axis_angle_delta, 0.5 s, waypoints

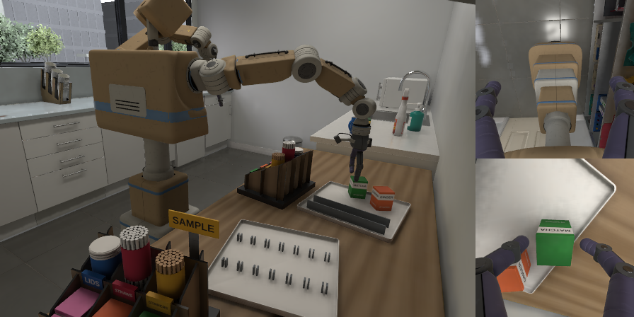R 267 -727 932, 0 -1 -100, 93 38 0, 61, tips 0 -39 146, 0 38 147. L 349 -5 1112, 0 0 -100, 0 -100 0, 126, tips 0 75 146, 0 -74 147. Base. Camera -790 -872 1309, 81 49 -32, 53 -85 3

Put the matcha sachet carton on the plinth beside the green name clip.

right position: 0.0 0.0 -1.5; rotation: 0.80 -0.61 0.02 0.5; gripper: 6.0; thumb: 0.0 0.2 0.0; index: 0.0 -0.2 0.0
left position: 0.0 0.0 0.0
base: 0.0 0.0 0.0
